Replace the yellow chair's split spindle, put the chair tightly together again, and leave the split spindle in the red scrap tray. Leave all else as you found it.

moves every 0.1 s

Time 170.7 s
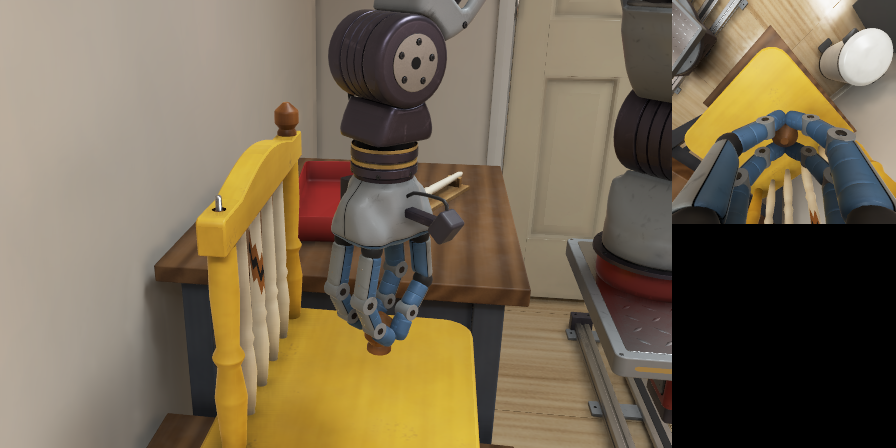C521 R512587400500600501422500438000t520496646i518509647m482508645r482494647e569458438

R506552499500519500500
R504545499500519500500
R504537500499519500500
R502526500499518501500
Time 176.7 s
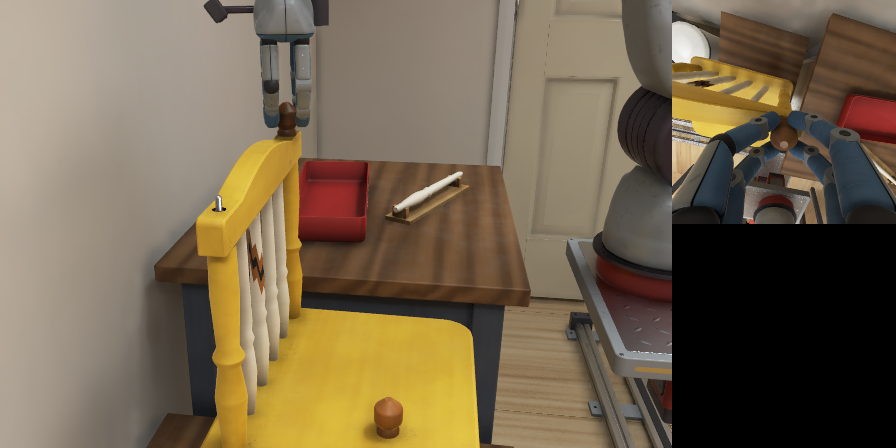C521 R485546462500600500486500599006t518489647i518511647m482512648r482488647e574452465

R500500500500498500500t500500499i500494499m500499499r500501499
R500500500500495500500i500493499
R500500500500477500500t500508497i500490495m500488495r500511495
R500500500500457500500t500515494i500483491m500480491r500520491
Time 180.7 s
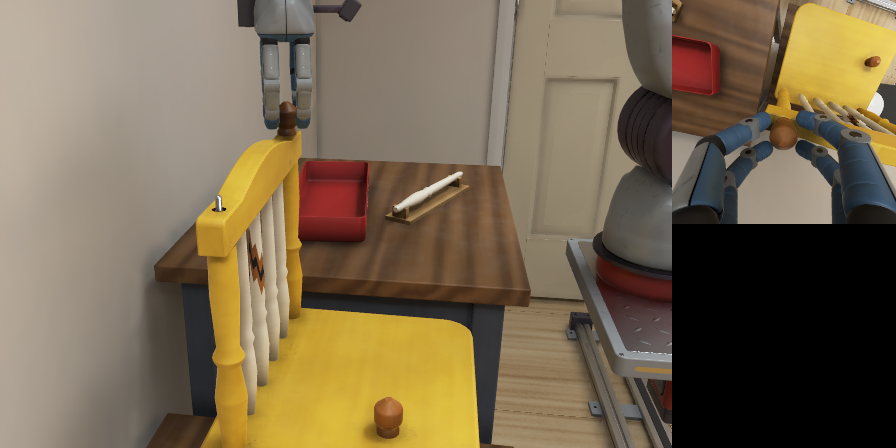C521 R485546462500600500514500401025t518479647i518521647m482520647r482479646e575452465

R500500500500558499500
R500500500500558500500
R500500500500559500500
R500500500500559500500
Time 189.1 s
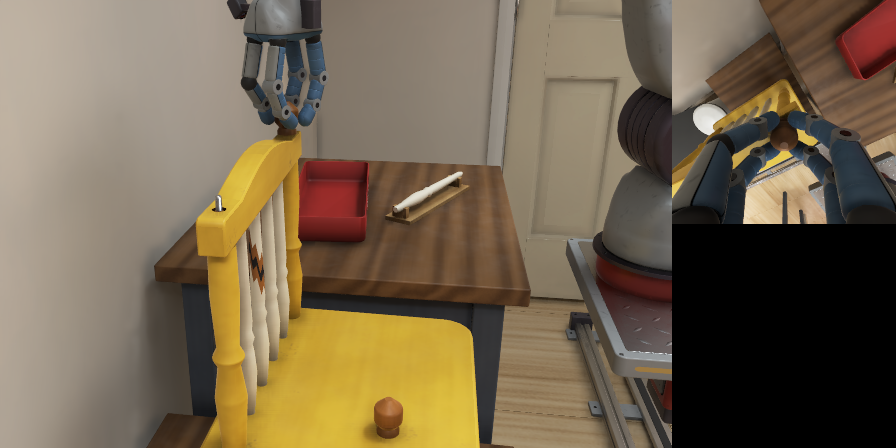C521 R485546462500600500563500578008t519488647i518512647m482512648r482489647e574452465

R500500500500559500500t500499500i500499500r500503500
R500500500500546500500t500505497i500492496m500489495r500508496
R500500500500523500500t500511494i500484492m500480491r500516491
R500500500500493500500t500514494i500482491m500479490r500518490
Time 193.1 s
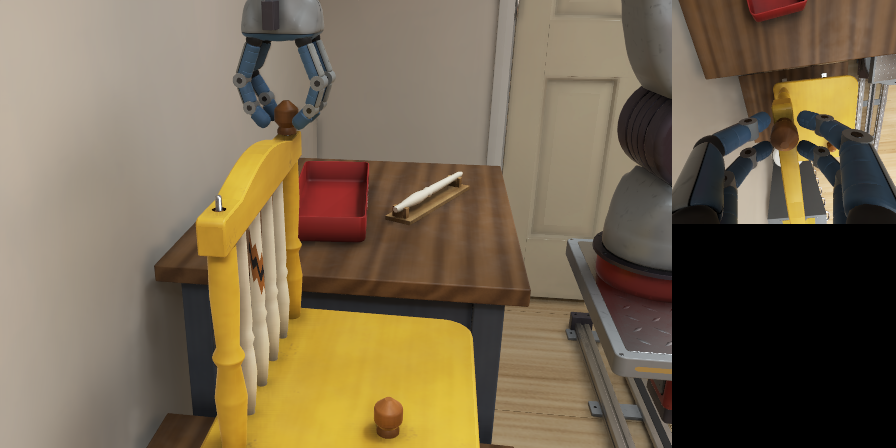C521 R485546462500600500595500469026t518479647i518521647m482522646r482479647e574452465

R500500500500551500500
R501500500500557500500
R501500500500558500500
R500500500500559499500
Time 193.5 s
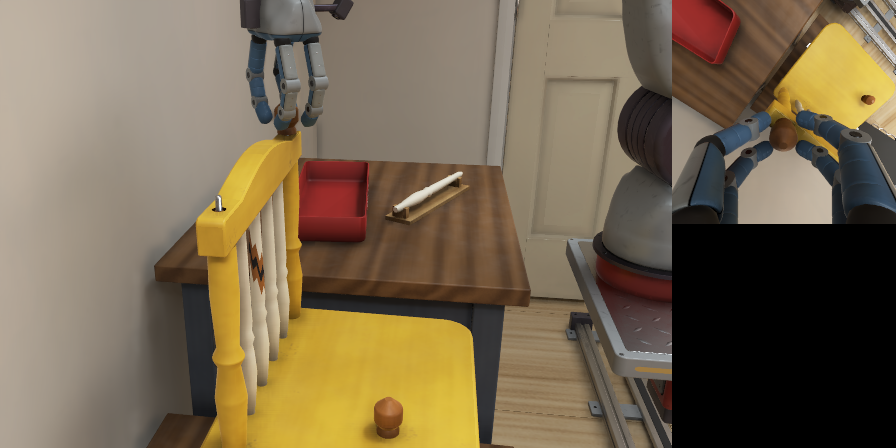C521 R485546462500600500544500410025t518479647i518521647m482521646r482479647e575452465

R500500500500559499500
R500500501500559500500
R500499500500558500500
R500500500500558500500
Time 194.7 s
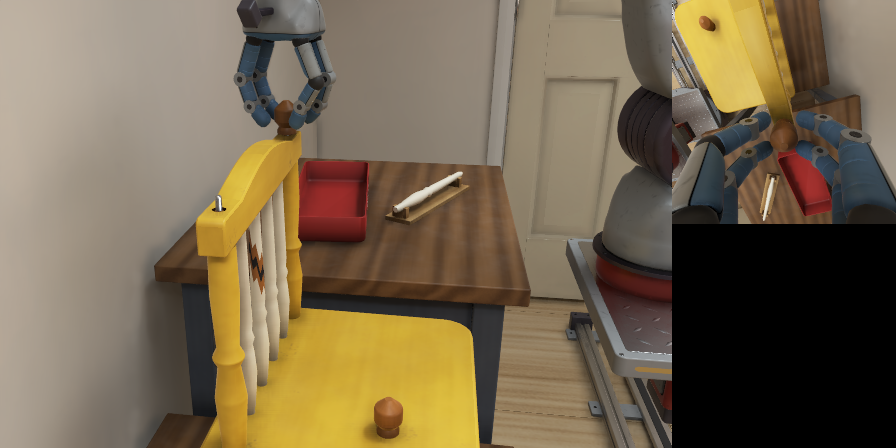C521 R485546462500600500412500547025t518479647i518521647m482521646r482479647e574452465

R500500500500558500500
R500500500500559500500
R500500500500559500500t500503500i500497500m500497500r500504500
R500500500500558499500t500505500i500495500m500495500r500505500
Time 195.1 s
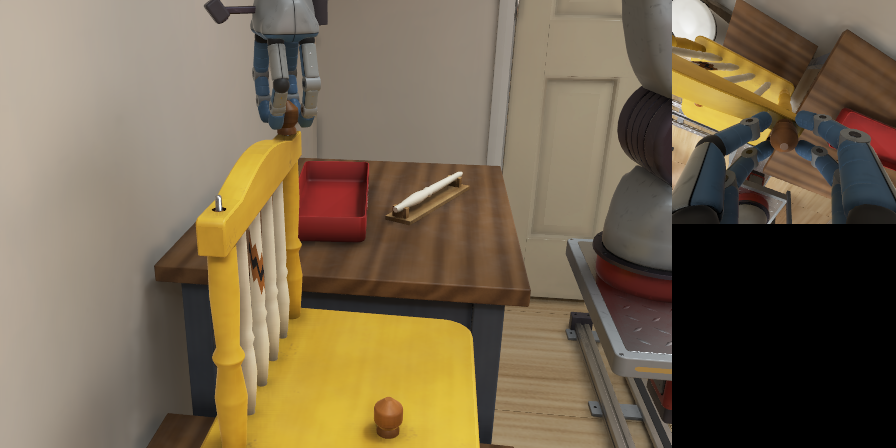C521 R485546462500600500465500594024t518480647i518520647m482520646r482480647e575452465

R500500500500558499500t500505500i500495500r500505500
R500500500501558500500t500505500i500495500m500495500r500505500
R500500500501559500500t500505500i500495500m500495500r500505500
R500500500500559500500t500505500i500495500m500495500r500505500
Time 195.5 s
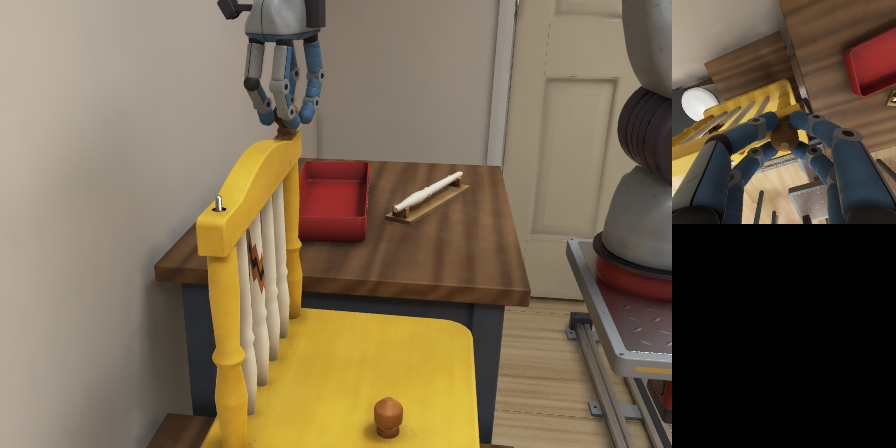C521 R485546462500600500546500589011t518487647i518514647m482514646r482486647e575452465

R500500500500558500500t500505500i500495500m500495500r500505500
R500500500500558500500t500505500i500499500m500500499r500503500
R500500500500546499500t500501499i500498499m500498499r500502499
R500500500500523499500t500504498i500493497m500492497r500506497
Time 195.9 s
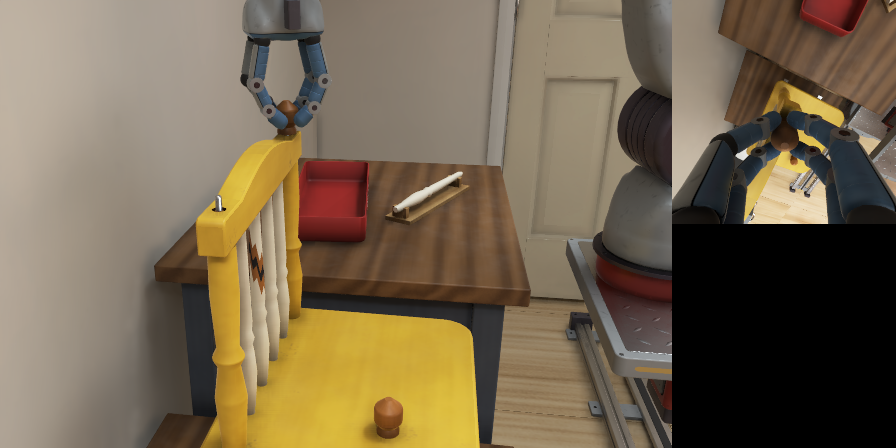C521 R485546462500600500596500528005t519490647i518511647m482512646r482490647e574452465

R500500500500494500500t500507496i500488495m500487495r500511495
R500499500500467501500t500506497i500491496m500490496r500508496
R500499500500451501500t500506498m500492497r500508497
R500499500500445500500t499506498i500491496m500491497r500509496
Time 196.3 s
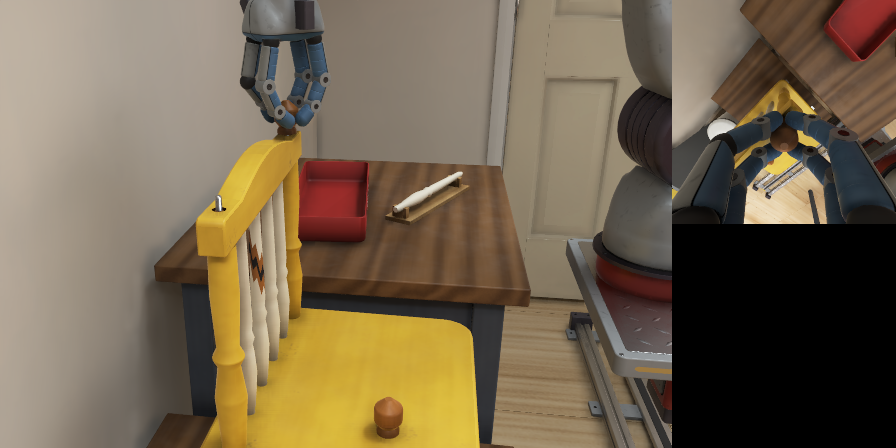C521 R485546462500600500572500569002t519492646i518510646m482510646r482491646e575452465

R500499500500445500500i500489496m500490496r500511496
R500499500500445500500t499507497i500488495m500489495r500512495
R500499500500445500500m500488495
R500499500500444500500
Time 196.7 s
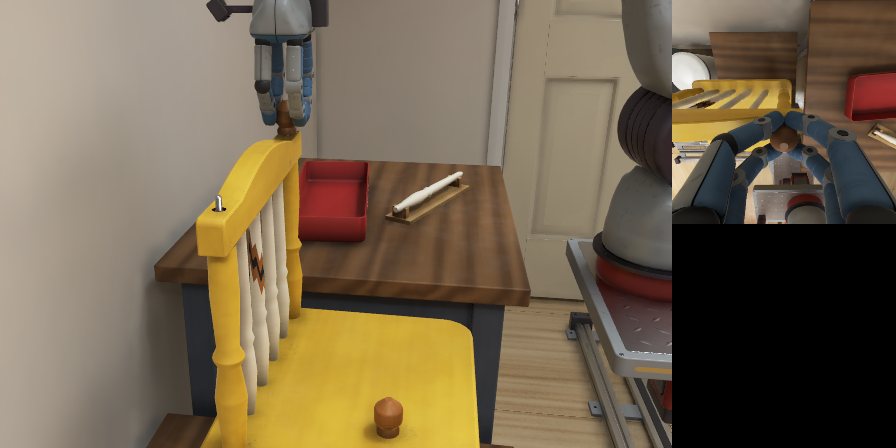C521 R485546462500600500512500599000t519493646i518509646m482509646r482491646e574452465

R500499500499444500500
R500498500499445500500
R500498500500445500500
R500498500500445501500
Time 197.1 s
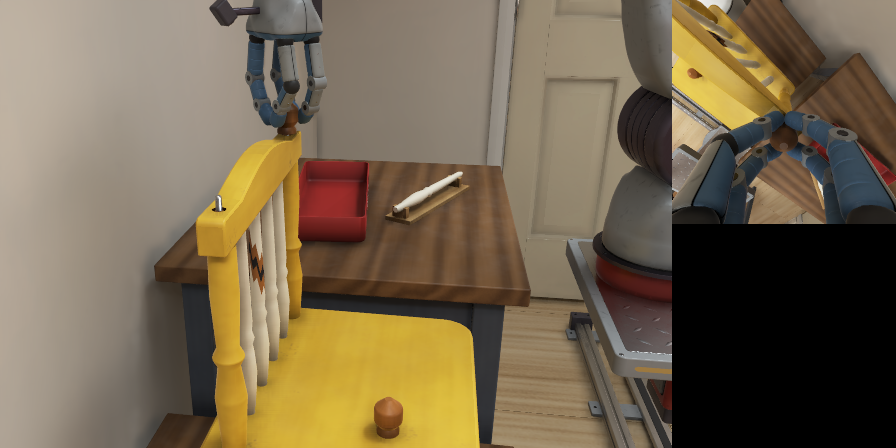C521 R485546462500600500431500572000t519493646i518509646m482509646r482491646e574452465

R500498500500444501500
R500498500500444500500
R500498500500445500500
R500498500499445500500
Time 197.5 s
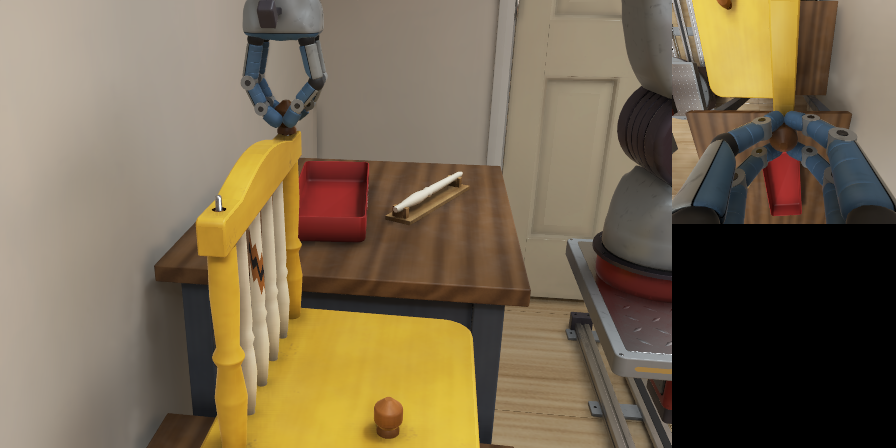C521 R485546462500600500400500502000t519493646i518508646m482509646r482491646e575452465

R500498500499445500500
R500498500500444500500
R500498500500444500500
R500498500500445500500
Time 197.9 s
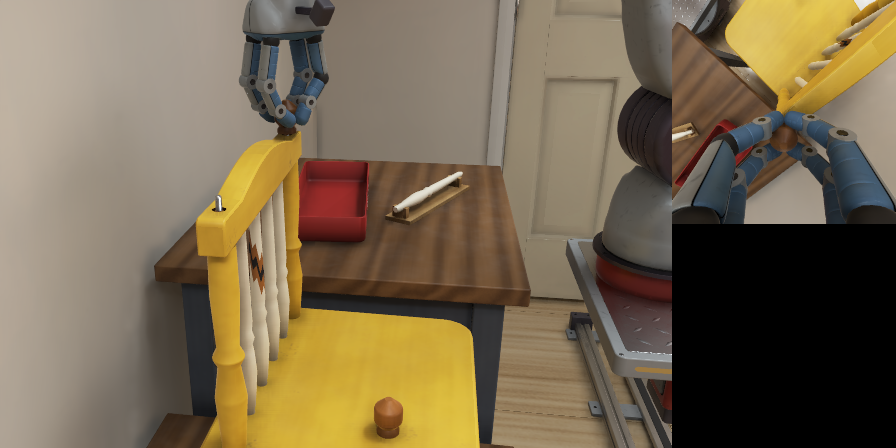C521 R485546462500600500429500430000t519493646i518508646m482509646r482491646e574452465

R500497500500445500500
R500497500500444501500
R500497500500444501500
R500497500500445500500
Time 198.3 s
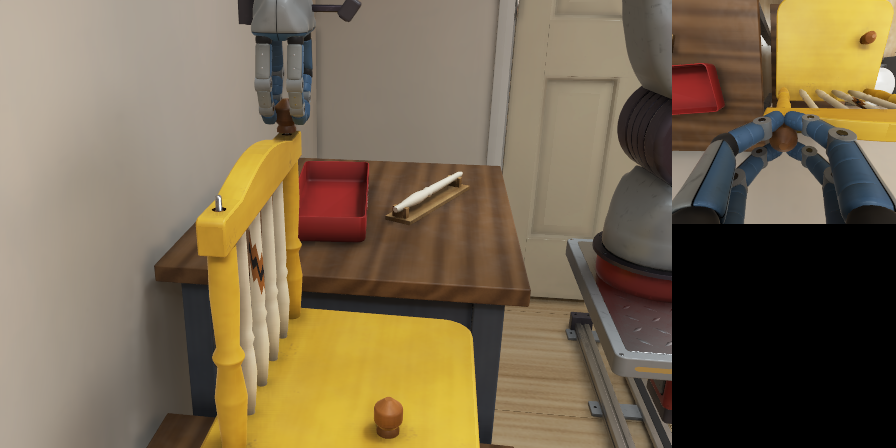C521 R485545462499600500499500400000t519493646i518508646m482509646r482491646e575452465

R500498500500445499500
R500501500500445500500
R500500500500445500500
R500500500500444500500
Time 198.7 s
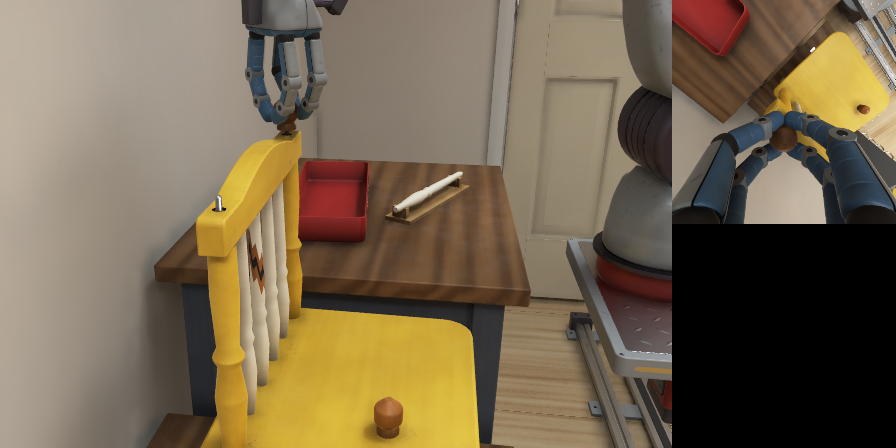C521 R485545462500600500570500429000t519493646i518508646m482509646r482491646e575452465

R500500500500456500500
R500500500500477500500
hold
hold
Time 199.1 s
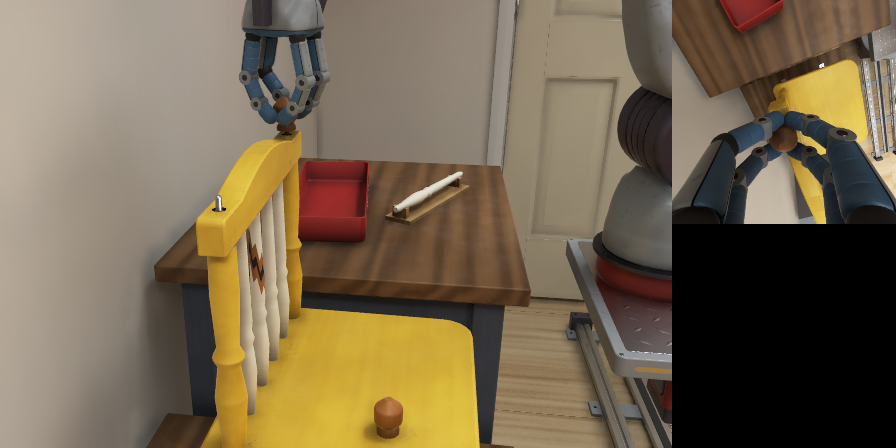C521 R485545462500600500588500453000t519493646i518508646m482509646r482491646e575452465

hold
R500495500500504500500
R501489500500507500500
R506484498500512500500
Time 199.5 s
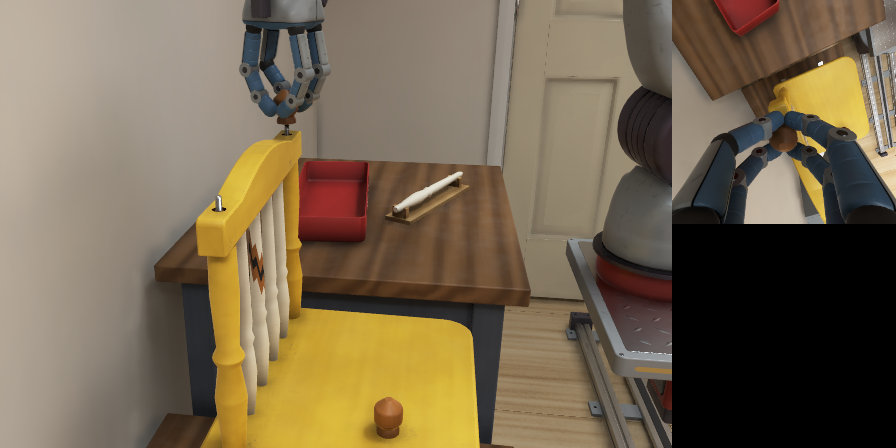C521 R485542462500600500585500447000t519493646i518508646m482509646r482491646e575451465

R513484494500516500500
R526491488500519500500
R538502483500519500500
R541516482500519500500
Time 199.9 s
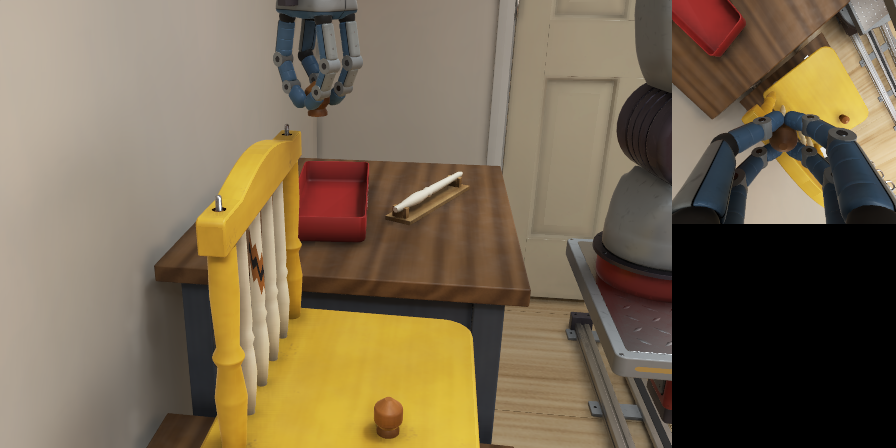C521 R497540457500600500568501427000t519493646i518508646m482509646r482491646e585448464

R537527482500519500500
R531538484499519499500
R527544485499519499500
R523548486500519499500
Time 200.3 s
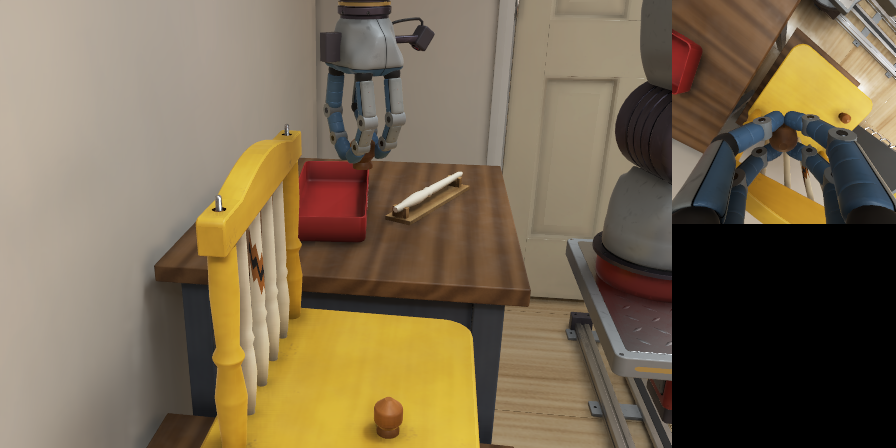C521 R508554451500600500549500413000t519493646i518508646m482509646r482491646e592447463

R522549487500518500500
R520550489500518500500
R518551491500519500500
R514553493500519500500
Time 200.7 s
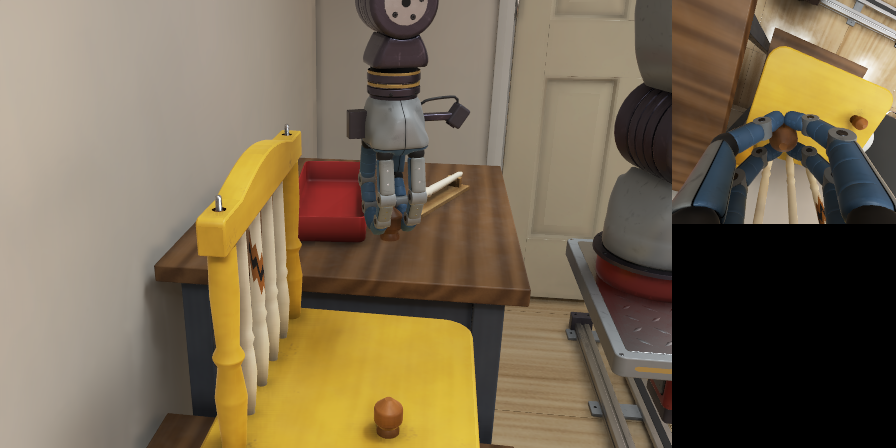C521 R517577446500600500521500402000t519493646i518508646m482509646r482491646e586448461

R511553495500519500500
R508554497500519500500
R507552499500519500500
R505546500500519501500
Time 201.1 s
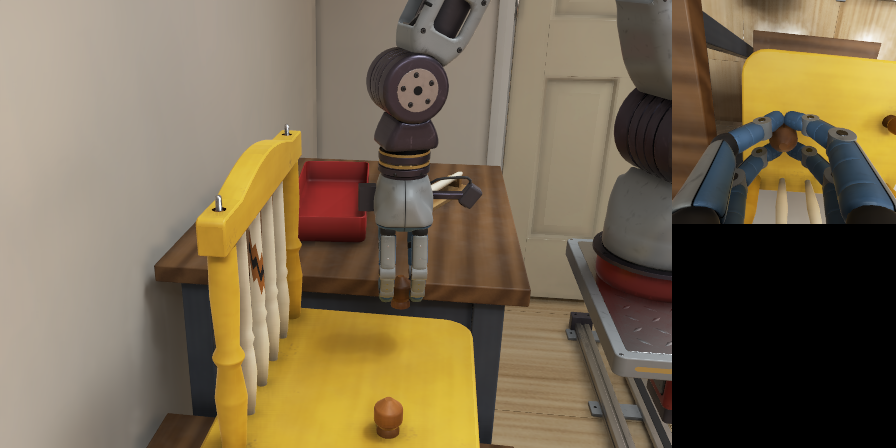C521 R521599445501600500494501400000t519493646i518508646m482509646r482491646e570454456

R504536500500518501500
R502525499500518500500
R501517500500517500500
R499510500500513500500
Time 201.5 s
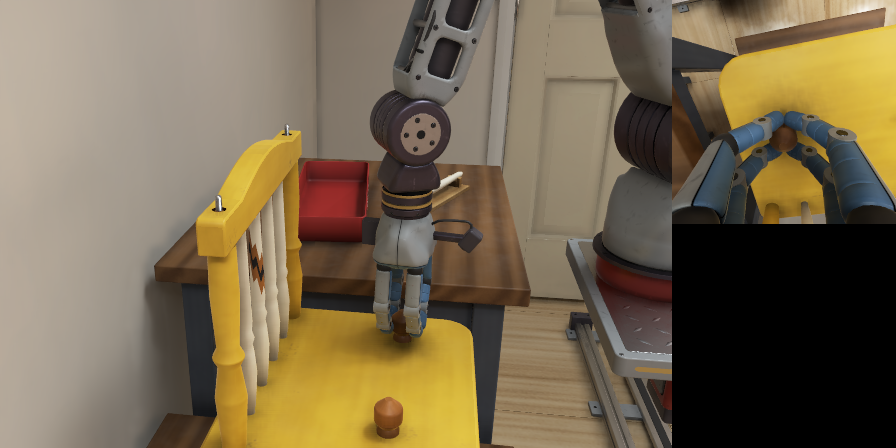C521 R522609444501600500469501405000t519493646i518508646m482509646r482491646e560459453

R500506500500508500500m500489495
Rt499500498i500496497m500496497r500506496
R500501500t499490501i500508500m500507500r500493500
Rt499483501i500516501m500515501r500485501
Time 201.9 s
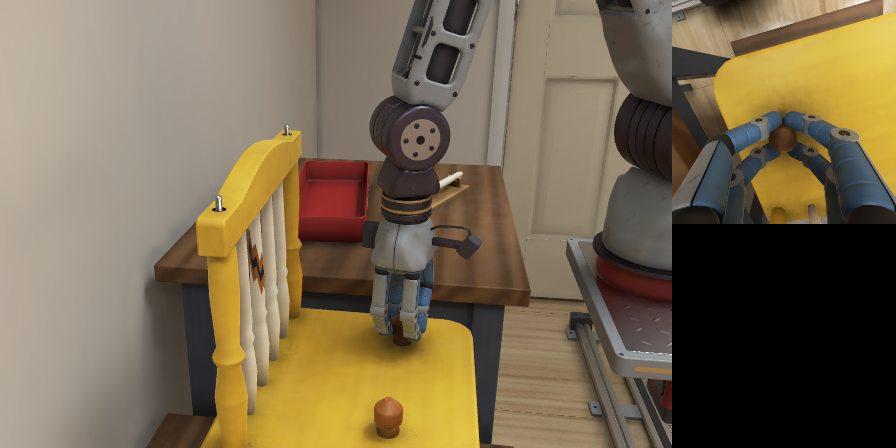C521 R522610444501600500465501406007t519488646i518511645m482512645r482488645e558460453

R500501500t499483502i500518502m500517502r500484502
Rm500512501r500488501
Rt500497500i500505500m500505500r500495500
Ri500501500m500501500
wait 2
R500501500
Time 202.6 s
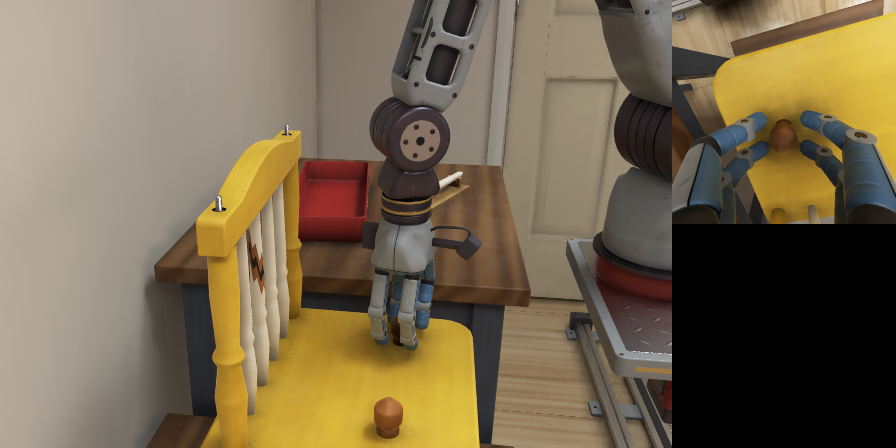C521 R522610444501600500465501406035t518475647i518525647m482525647r482475647e558460453

hold
hold
hold
R500495500500503501500
R500488500500507501500t500498500i500502500m500502500r500498500
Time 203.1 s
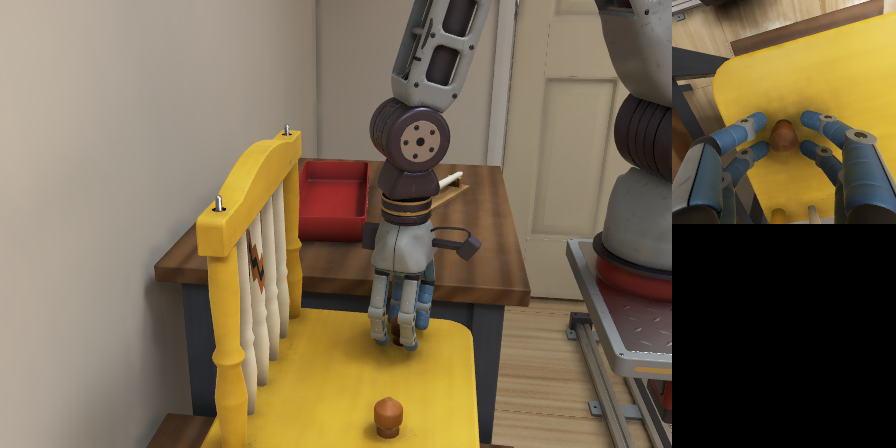C521 R522610444500600500464500407035t518475647i518525647m482525647r482475647e558460453

R500478500499512500500t500496500i500504500m500504500r500496500
R498471499499516500500
R495462497500519500500i500502500m500502500r500498500
R492457495500519500500
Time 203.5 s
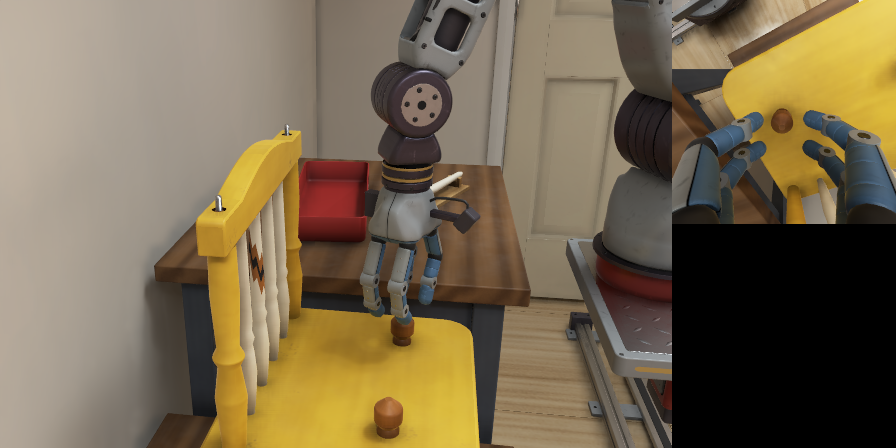C521 R521598444500600500445500417042t518471647i518529647m482529647r482471647e569454456

R490454493500519500500
R490454493500519499500
R489453492500520499500
R488453492500520500500
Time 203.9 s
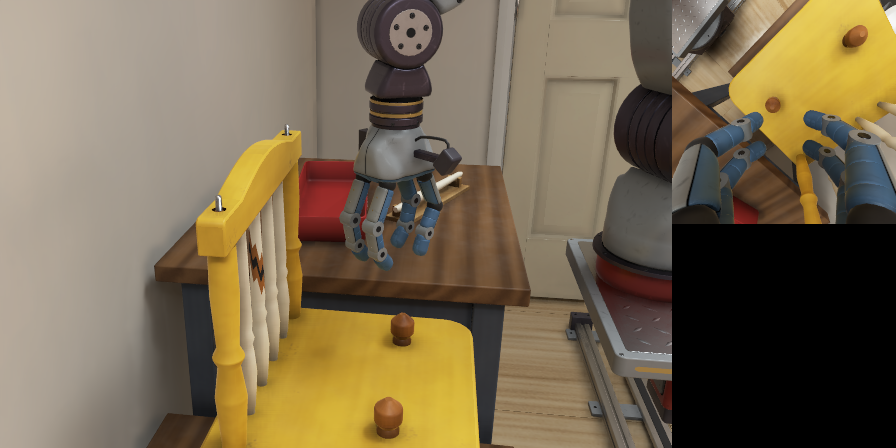C521 R516579441500600500424500435042t518471647i518529647m482529647r482471647e582450459

R486454492500519500500
R484455492500519500500
R481456491500519500500
R479457490500519500500
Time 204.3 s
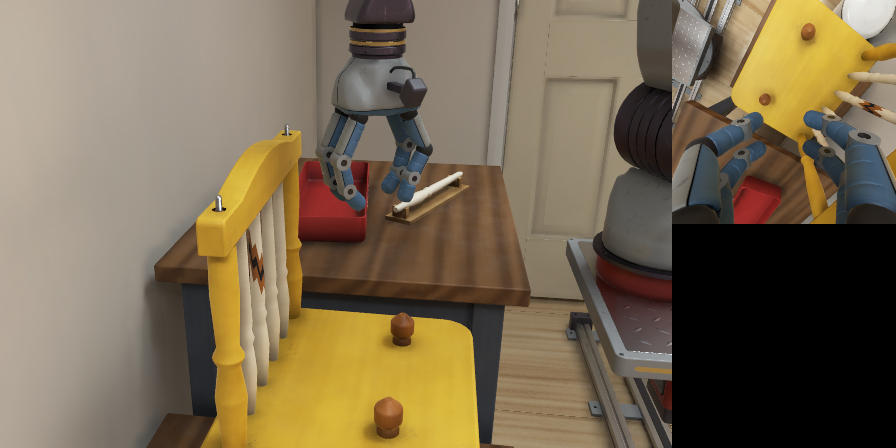C521 R510560438499600500409499459042t518471647i518529647m482529647r482471647e589448460

R477459489500519499500
R476460489500519499500
R472466489500520500500
R468473489500519500500
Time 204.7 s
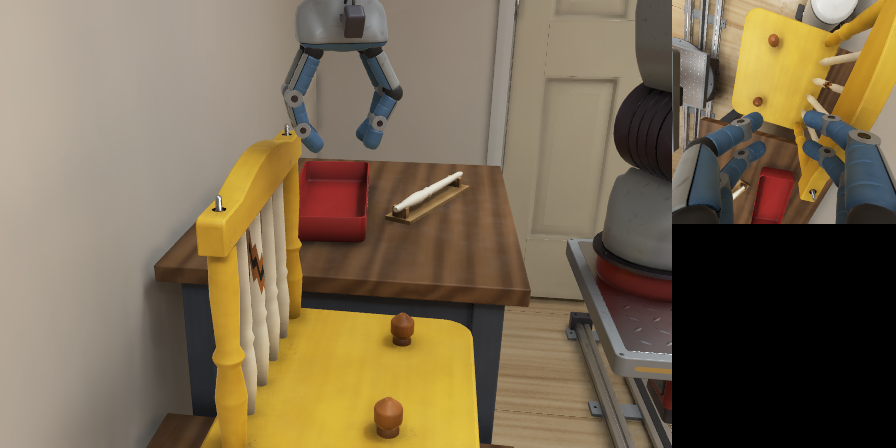C521 R500544433500600500401500486042t518471647i518529647m482529647r482471647e586449459

R463486488500518500500
R461496489500517500500
R466508491500514500500
R475516495499509501500
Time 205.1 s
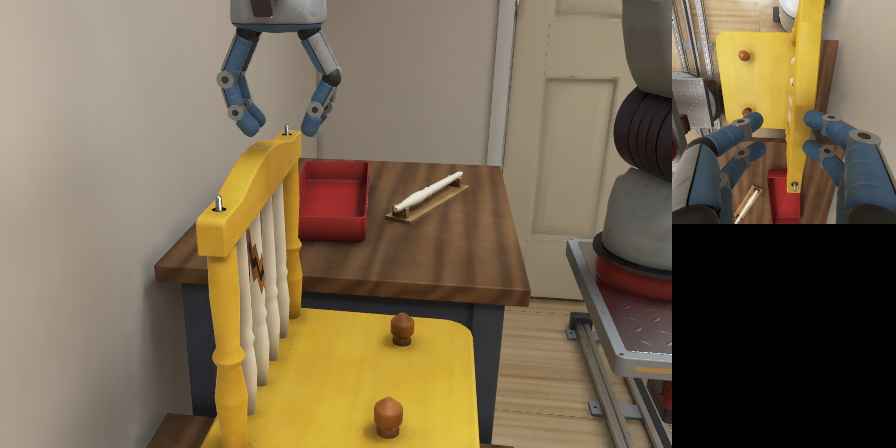C521 R485541429500600500400500510042t518471647i518529647m482529647r482471647e573453455

R485522498499505501500
R492523500
R496519500
R498513500
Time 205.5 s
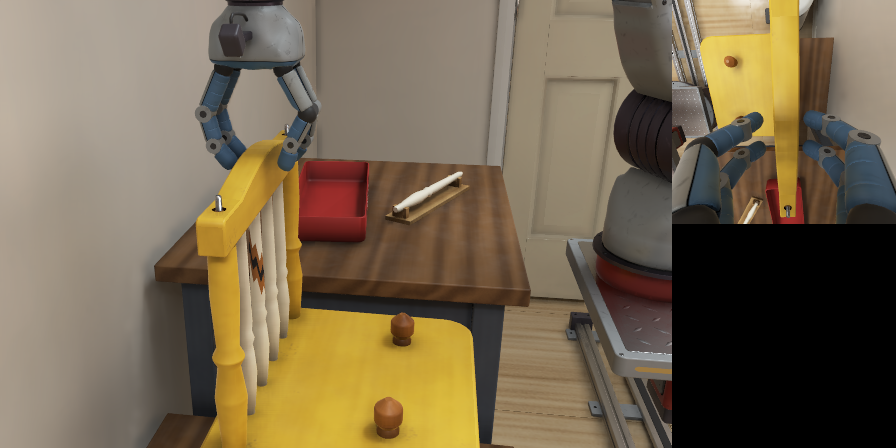C521 R480550428500600500401500514042t518471647i518529647m482529647r482471647e567456453

hold
hold
hold
hold
R499501500501500500500t500502500i500498500m500498500r500502500
